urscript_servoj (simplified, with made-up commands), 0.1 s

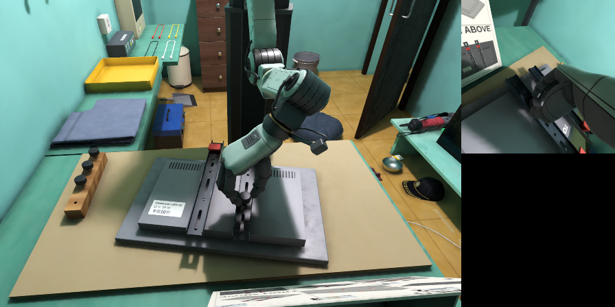R joints -19 27 83 -38 -103 73, 669 77 105, 0 0 -100, 42 -91 0, 21, tips 18 35 148, 31 76 150, 8 75 149, -14 51 67. Torso joints 684. Base. Camera 1128 142 595, -76 -16 -62, -20 98 -1
servoj([-0.3344, 0.4679, 1.4570, -0.6599, -1.7951, 1.2725])
rq_move(208)
set_thumb([0.018, 0.035, 0.148])
set_index([0.031, 0.076, 0.150])
set_middle([0.008, 0.075, 0.149])
set_ring([-0.014, 0.051, 0.067])
set_torso([0.684])
set_base([0.000, 0.000, 0.0000])

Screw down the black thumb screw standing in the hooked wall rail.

servoj([-0.2994, 0.3738, 1.6078, -0.5626, -1.6355, 0.9456])
rq_move(205)
set_thumb([0.018, 0.034, 0.148])
set_index([0.031, 0.078, 0.150])
set_middle([0.008, 0.074, 0.149])
set_base([0.000, 0.000, -0.0003])
